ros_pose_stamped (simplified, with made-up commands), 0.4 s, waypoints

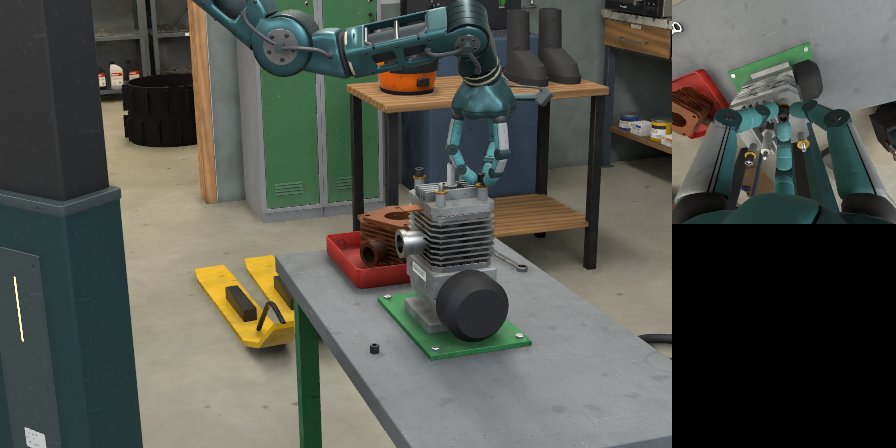R 359 -470 261, -1 0 -100, -100 -4 1, 17, tips 0 -17 152, 15 8 153, -14 8 152. Base. Camera -1030 -1163 664, 78 55 -30, 57 -82 -3
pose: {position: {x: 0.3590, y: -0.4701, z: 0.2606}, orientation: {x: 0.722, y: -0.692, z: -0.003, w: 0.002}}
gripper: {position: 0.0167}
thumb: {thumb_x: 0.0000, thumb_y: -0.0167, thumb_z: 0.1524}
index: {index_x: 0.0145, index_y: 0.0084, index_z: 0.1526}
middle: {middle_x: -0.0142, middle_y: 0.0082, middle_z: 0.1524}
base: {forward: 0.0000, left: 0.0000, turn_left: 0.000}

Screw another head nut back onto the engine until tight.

pose: {position: {x: 0.3603, y: -0.4703, z: 0.2614}, orientation: {x: 0.809, y: -0.588, z: -0.002, w: 0.000}}
gripper: {position: 0.0000}
thumb: {thumb_x: 0.0000, thumb_y: -0.0131, thumb_z: 0.1524}
index: {index_x: 0.0092, index_y: 0.0055, index_z: 0.1519}
middle: {middle_x: -0.0082, middle_y: 0.0049, middle_z: 0.1525}
